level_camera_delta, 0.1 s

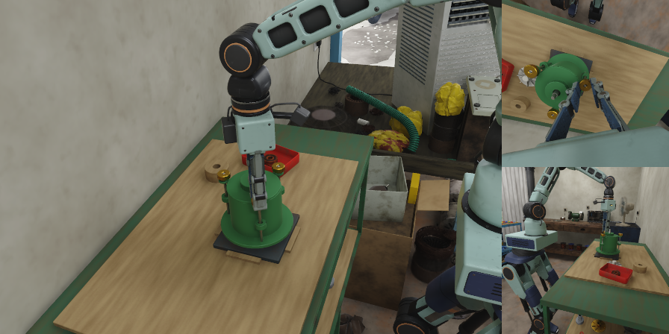R -23 509 641, 0 100 0, 15 0 -99, 25. Base. Camera 683, -4 57 82, 100 7 0

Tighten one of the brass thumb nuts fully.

R500500500500502500488 B500500500
